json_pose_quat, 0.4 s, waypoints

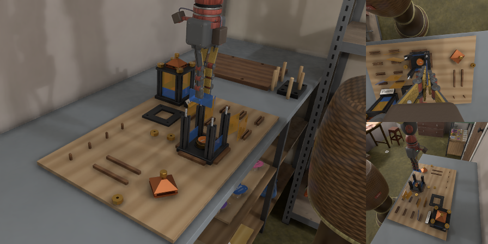R 430 281 211, 0 -1 -100, -11 99 -1, 2. Camera -21 871 546, 56 -66 -50, -74 -67 5
{"arm": {"position": [0.430, 0.281, 0.211], "rotation": [0.001, 0.055, -0.999, 0.003], "gripper": 0.002}}

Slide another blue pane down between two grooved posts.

{"arm": {"position": [0.430, 0.283, 0.127], "rotation": [0.002, 0.076, -0.997, 0.000], "gripper": 0.000}}
